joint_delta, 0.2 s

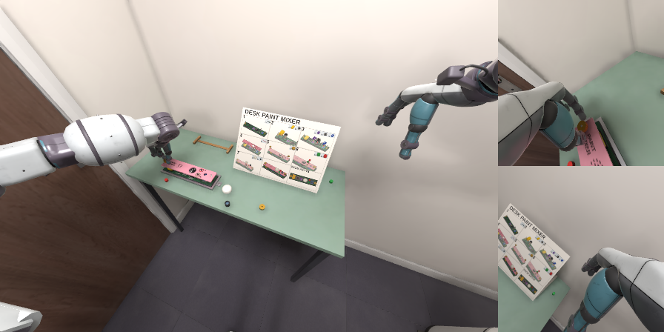R joints 78 67 -35 128 -116 92 -132, 616 -319 369, 0 0 -100, 100 0 0, 119, tips 21 -14 152, 30 130 154, 6 130 155. L joints 88 63 -81 98 44 -94 115, 696 507 66, -2 -1 -100, -21 -98 1, 9, tips 14 -38 153, 32 -80 154, 9 -55 88. Torso joints 483. Base. Head 9 48. Camera 192 12 645, 67 11 -74, 16 -99 0

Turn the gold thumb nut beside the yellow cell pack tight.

L500500500500500500500503t508504501i493498501m500501505 B500500500 E500500
